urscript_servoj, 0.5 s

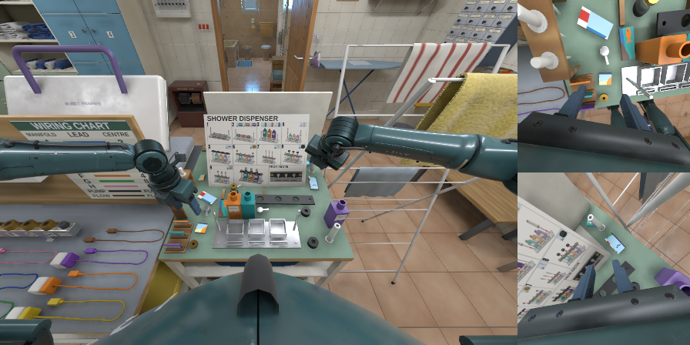R joints 88 44 -96 102 -123 71 -78, 567 -205 182, 51 -7 -86, -54 -80 -26, 32. L joints 101 53 -119 112 90 -62 38, 421 217 124, 4 -11 -99, -34 -94 9, 62. Torso joints 457. Base. Head 0 44. Camera 112 0 569, 72 0 -69, 0 -100 0
servoj([1.5290, 0.7754, -1.6788, 1.7774, -2.1447, 1.2430, -1.3540]) # right
rq_move(181) # right
servoj([1.7630, 0.9240, -2.0804, 1.9593, 1.5766, -1.0875, 0.6569]) # left
rq_move(112) # left
set_torso([0.457])
set_base([0.000, 0.000, 0.0000])
set_head([-0.0023, 0.7603])

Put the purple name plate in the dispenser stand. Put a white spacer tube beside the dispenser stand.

servoj([1.4554, 0.7515, -1.7773, 1.6092, -2.4234, 0.9880, -1.5797]) # right
servoj([1.7081, 1.0938, -2.1428, 2.1564, 1.3748, -1.1734, 1.0720]) # left
set_base([0.000, 0.000, 0.0001])
